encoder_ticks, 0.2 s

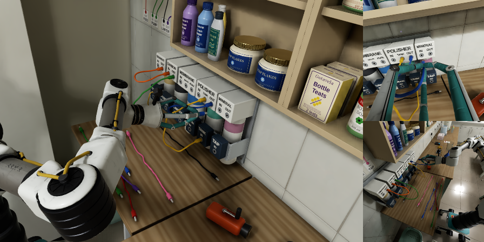R joints 132 68 -113 132 -149 67 33, 658 -272 285, 97 -8 -22, -20 -77 -61, 3, tips 0 -7 200, 6 3 199, -8 6 200. Torso joints 287. Base. Camera 126 -899 780, 51 67 -54, 82 -57 8
3548,2824,764,3554,355,2808,2420,3,0,-7,200,6,3,199,-8,6,200,287,0,0,2048

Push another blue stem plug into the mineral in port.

3520,2802,736,3534,247,2786,2405,0,0,3,197,-4,-2,196,2,-1,196,288,0,0,2048
